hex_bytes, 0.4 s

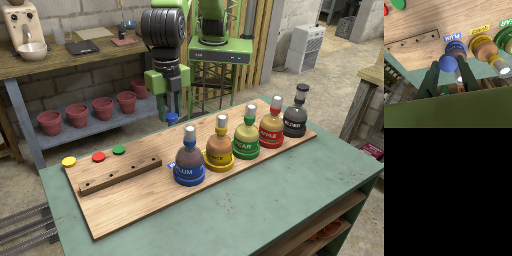R -49 450 687, 6 99 -11, 84 1 54, 40. Base. Camera 638, 1 58 82, 100 -2 0

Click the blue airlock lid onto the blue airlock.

52F8F07067FA772801FE0800800800
